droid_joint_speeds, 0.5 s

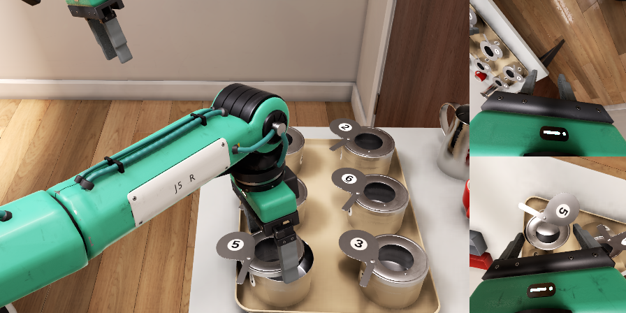R joints 89 89 -89 91 80 -87 23, 482 -698 71, 6 -17 -98, 37 92 -13, 103. L joints 88 -16 -69 72 74 -91 81, 526 -295 197, 14 -31 -94, 9 95 -30, 44. Torso joints 521. Camera 74 -1050 663, 54 56 -63, 72 -69 0

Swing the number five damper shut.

[0.00, 0.00, 0.00, 0.00, 0.00, 0.00, 0.00, 0.27, 0.00, 0.00, 0.00, 0.00, 0.00, 0.00, 0.00, 0.60, 0.000]
